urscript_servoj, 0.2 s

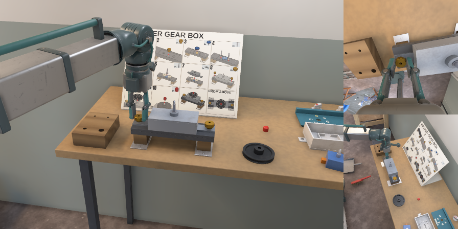R joints 23 94 128 128 0 -94 165, 705 -284 88, 0 0 -100, -15 -99 0, 26. Torso joints 581. Camera -53 -495 507, 87 13 -47, 16 -99 2
servoj([0.4099, 1.6326, 0.128, 0.128, 0.0020, -1.6346, 2.8804])
rq_move(185)
set_torso([0.581])

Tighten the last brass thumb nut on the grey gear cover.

servoj([0.4100, 1.6326, 0.128, 0.128, 0.0020, -1.6346, 2.8940])
rq_move(255)
